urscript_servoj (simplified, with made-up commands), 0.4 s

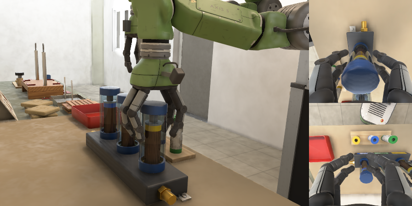R joints -13 -17 87 43 120 148 23, 488 -100 230, 0 0 -100, -34 94 0, 31, tips 18 -24 147, 18 23 147, -18 23 147, -18 -23 147. L joints -3 -15 68 49 46 -128 -114, 500 173 125, 0 0 -100, 96 28 0, 58, tips 19 37 147, 18 -37 146, -18 -37 147, -18 37 147. Torso joints 815. Base. Camera 617 707 300, -21 -95 -21, -98 21 3
right: servoj([-0.2344, -0.2898, 1.5152, 0.7429, 2.0874, 2.5899, 0.3980])
right: rq_move(192)
right: set_thumb([0.018, -0.024, 0.147])
right: set_index([0.018, 0.023, 0.147])
right: set_middle([-0.018, 0.023, 0.147])
right: set_ring([-0.018, -0.023, 0.147])
left: servoj([-0.0595, -0.2587, 1.1926, 0.8519, 0.8031, -2.2413, -1.9936])
left: rq_move(138)
left: set_thumb([0.019, 0.037, 0.147])
left: set_index([0.018, -0.037, 0.146])
left: set_middle([-0.018, -0.037, 0.147])
left: set_ring([-0.018, 0.037, 0.147])
set_torso([0.815])
set_base([0.000, 0.000, 0.0000])

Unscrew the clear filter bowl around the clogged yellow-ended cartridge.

right: rq_move(191)
right: set_index([0.018, 0.024, 0.147])
right: set_middle([-0.018, 0.024, 0.147])
right: set_ring([-0.018, -0.024, 0.147])
left: servoj([-0.0605, -0.2301, 1.1172, 0.9257, 0.8316, -2.2890, -2.5249])
left: rq_move(150)
left: set_thumb([0.019, 0.032, 0.147])
left: set_index([0.018, -0.032, 0.146])
left: set_middle([-0.018, -0.032, 0.147])
left: set_ring([-0.018, 0.032, 0.147])
set_base([0.000, 0.000, 0.0001])
